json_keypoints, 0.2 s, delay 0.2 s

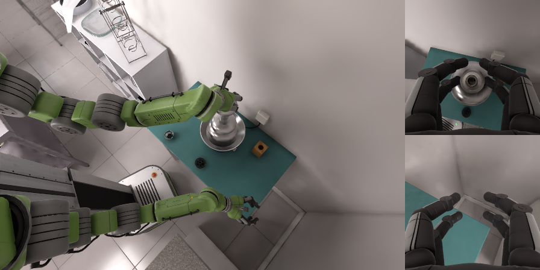R 588 -430 108, 61 -54 -58, -66 -75 0, 36, tips 19 -26 146, 18 26 146, -18 26 147, -18 -26 147. L 670 -20 432, 56 33 -76, 51 -86 0, 16, tips 18 18 144, 18 -15 144, -18 -27 146, -18 27 146. Base. Camera 424 -336 1065, 14 34 -93, 88 -47 -4
{"right": {"points": [513.9, -365.2, 177.0, 606.2, -408.9, 108.0, 568.9, -451.3, 108.0], "thumb": [18.5, -26.4, 146.4], "index": [18.4, 26.0, 146.5], "middle": [-18.4, 26.1, 146.7], "ring": [-18.4, -26.3, 146.6]}, "left": {"points": [603.4, -59.6, 523.9, 679.3, -35.8, 432.2, 660.8, -4.6, 432.2], "thumb": [18.5, 17.6, 144.2], "index": [18.4, -14.7, 143.8], "middle": [-18.4, -26.9, 146.3], "ring": [-18.4, 27.3, 146.4]}, "base": [0.0, 0.0, 0.000]}

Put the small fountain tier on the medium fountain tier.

{"right": {"points": [514.1, -365.1, 177.1, 606.5, -408.6, 108.0, 569.0, -451.3, 108.1], "thumb": [18.5, -26.6, 146.4], "index": [18.4, 26.2, 146.7], "middle": [-18.4, 26.3, 147.1], "ring": [-18.4, -26.5, 147.0]}, "left": {"points": [599.1, -48.3, 471.2, 679.7, -31.1, 382.0, 661.3, 0.0, 378.8], "thumb": [18.5, 17.4, 144.1], "index": [18.4, -14.6, 143.8], "middle": [-18.4, -14.5, 143.3], "ring": [-18.4, 14.3, 143.4]}}
